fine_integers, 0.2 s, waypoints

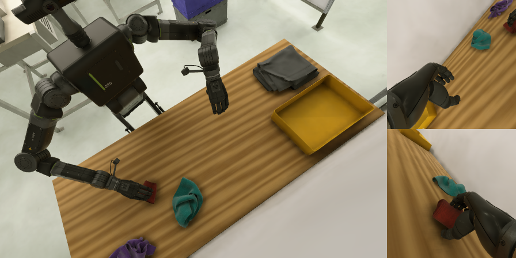R 424 -279 831, 33 18 -93, 82 44 37, 71, tips 14 4 124, 21 90 125, 4 90 125, -12 90 121, -27 89 109. L 463 227 1069, 0 0 -100, -85 53 0, 45, tips 15 -17 125, 21 -77 125, 4 -77 125, -13 -76 121, -27 -79 109. Base. Camera 767 -74 1786, -37 20 -91, 70 70 -14
42444,-27850,83099,14951,24959,4838,7142,1445,351,12448,2096,8969,12510,392,9018,12542,-1247,9047,12148,-2733,8894,10922,46279,22697,106866,-15207,27457,-10,4487,1510,-1668,12454,2091,-7657,12547,438,-7655,12488,-1257,-7650,12146,-2745,-7868,10931,0,0,0

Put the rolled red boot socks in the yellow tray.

42444,-27852,82750,14952,24943,4875,6236,1538,742,12455,2097,8422,12512,392,8541,12542,-1248,8582,12149,-2720,8634,10907,46293,22708,106859,-15207,27457,-5,4431,1516,-1648,12411,2092,-7585,12542,456,-7735,12529,-1276,-7695,12168,-2766,-7866,10975,2,-8,3
